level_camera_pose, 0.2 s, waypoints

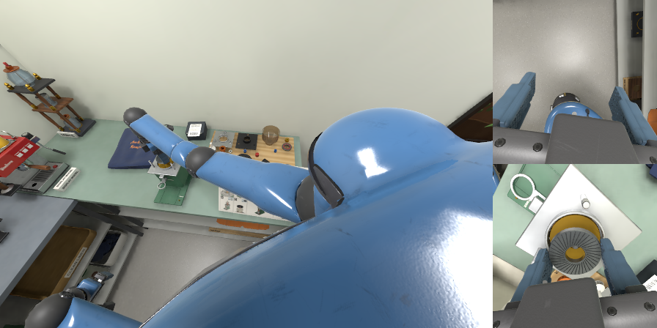R -394 611 471, 0 100 0, -68 0 73, 63. L -517 716 -38, -32 94 12, 37 1 93, 94. Base. Head -38 55. Camera 1636, 0 82 57, 100 0 0
R401653368500600500432500573063 L371679240468594512537501593094 B500500500 E500500

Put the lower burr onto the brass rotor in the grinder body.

R401653368500600499431501573053 L371679240469594512538501593094 B500501500 E503500
